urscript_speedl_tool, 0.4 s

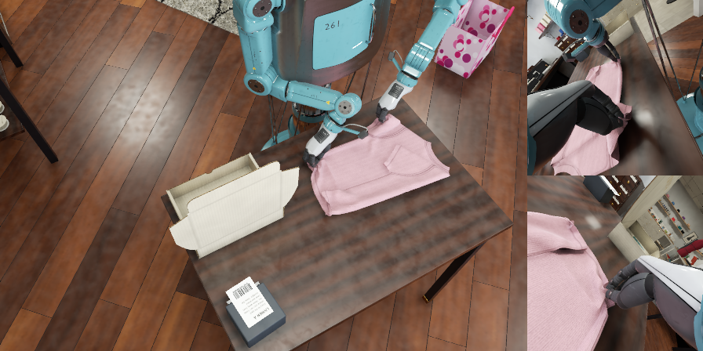R 134 1312 842, -6 100 1, -82 -4 -58, 0, tips 19 46 122, 24 56 125, 4 48 122. L 362 1279 997, -4 100 4, 61 0 79, 0, tips 13 -42 123, 20 -52 125, 4 -54 124. Base. Camera 1334, -2 86 52, 100 2 0

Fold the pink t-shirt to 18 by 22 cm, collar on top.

speedl(in_tool([0.012, 0.006, -0.023, 0.03, -0.07, -0.12]), a=5) # right
rq_move(254) # right
set_thumb([0.000, 0.000, 0.000]) # right
set_index([0.000, 0.000, 0.000]) # right
set_middle([0.000, 0.000, 0.000]) # right
speedl(in_tool([-0.057, -0.034, -0.075, -0.05, 0.12, 0.00]), a=5) # left
rq_move(255) # left
set_thumb([0.000, 0.000, 0.000]) # left
set_index([0.000, 0.000, 0.000]) # left
set_middle([0.000, 0.000, 0.000]) # left
set_base([0.000, 0.000, 0.000])
